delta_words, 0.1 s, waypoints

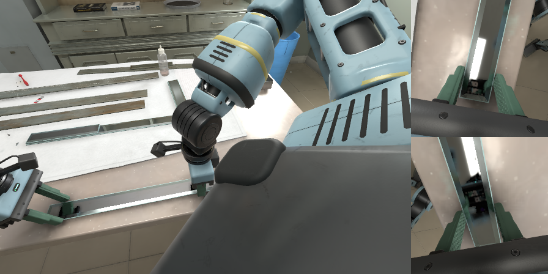R -16 441 261, 0 100 0, -21 0 98, 46. L -346 440 191, 40 91 8, 22 -1 -98, 46. Camera 459, 0 72 70, 100 0 0

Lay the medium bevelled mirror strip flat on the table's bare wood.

R down 8 away 2 ccw 1 tipleft 1 close 10 L right 3 down 8 away 1 ccw 1 close 10
